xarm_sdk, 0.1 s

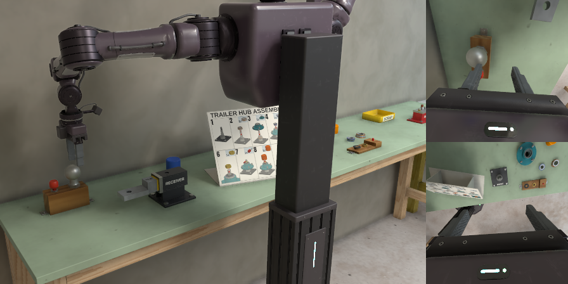R 355 -499 539, 0 0 -100, 0 -100 0, 110. L 393 491 176, 0 1 -100, -100 -9 0, 56. Base. Camera -933 838 658, 80 -52 -31, -55 -84 0
right.set_servo_cartesian([355.0, -499.2, 539.4, -180.0, 0.1, 0.0])
right.set_gripper_position(850)
left.set_servo_cartesian([392.5, 490.5, 175.8, 179.9, 0.4, -85.1])
left.set_gripper_position(434)
base.move(0.0, 0.0, 0.0)

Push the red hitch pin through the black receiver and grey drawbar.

right.set_servo_cartesian([355.5, -498.9, 539.4, -180.0, 0.1, 0.0])
left.set_servo_cartesian([419.0, 530.3, 174.2, 179.9, 0.4, -84.6])
base.move(-0.1, 0.0, 0.0)
